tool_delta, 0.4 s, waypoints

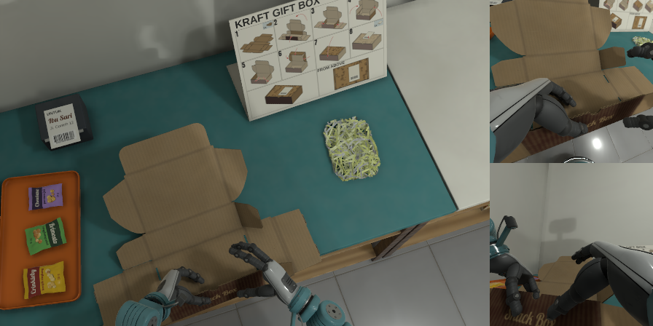R -14 1236 236, -89 40 21, -13 -68 72, 96, tips 15 -12 123, 21 106 124, 4 106 125. L -103 1302 204, 71 70 -6, 33 -40 -85, 48, tips 17 -18 126, 21 -74 126, 7 -88 125. Base. Camera 1338, 0 93 38, 100 0 0

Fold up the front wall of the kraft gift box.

R499500501t500501500m500500500 L493498507498499498488t498497498i500505499m497511500 B500500500
